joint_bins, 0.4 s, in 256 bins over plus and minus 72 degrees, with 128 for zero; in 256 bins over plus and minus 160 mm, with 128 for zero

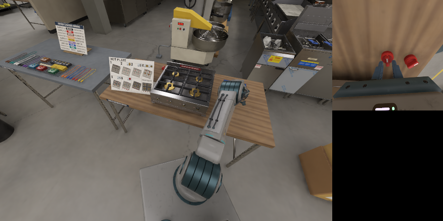R joints 41 76 -22 56 42 65 39, 504 -457 48, 11 28 -95, -93 36 0, 24. Torso joints 602. Base. Head -14 52. Camera -3 131 847, 60 -15 -78, -24 -97 0

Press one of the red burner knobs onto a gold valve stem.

128 130 128 127 128 127 128 57 128 128 128 128 128 128
